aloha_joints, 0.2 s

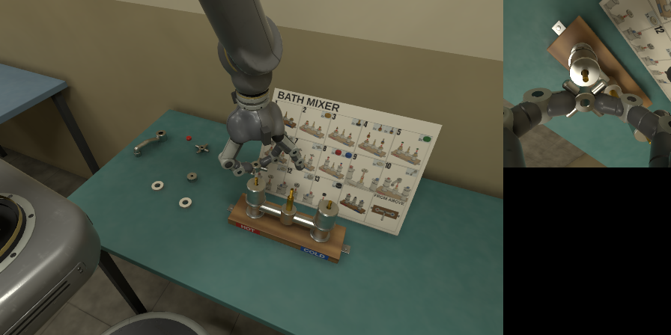R joints 27 27 9 124 -20 30 24, 491 -150 199, 6 -4 -100, 78 -62 7, 18, tips 0 -24 158, 30 95 176, 0 17 160, -30 95 177. Torso joints 907. Camera 72 -367 661, 62 34 -70, 49 -87 1
[0.463, 0.477, 0.160, 2.163, -0.354, 0.516, 0.416, 0.12, 0.000, -0.024, 0.158, 0.030, 0.095, 0.176, 0.000, 0.017, 0.160, -0.030, 0.095, 0.177, 0.907]

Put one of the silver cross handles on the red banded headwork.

[0.465, 0.486, 0.152, 2.161, -0.356, 0.503, 0.418, 0.02, 0.000, -0.016, 0.155, 0.030, 0.095, 0.176, 0.000, 0.006, 0.154, -0.030, 0.095, 0.177, 0.907]
